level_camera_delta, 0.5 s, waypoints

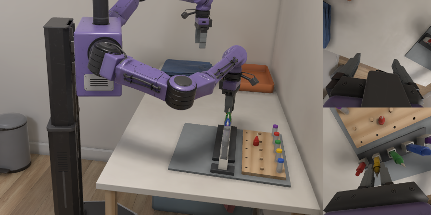R 289 571 1398, 1 100 1, -40 1 -92, 20. L 198 403 1794, 0 100 0, 11 0 -99, 94. Base. Camera 1506, 1 38 92, 100 -4 0

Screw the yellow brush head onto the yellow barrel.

R500502501502648501480 L500500500 B500500500
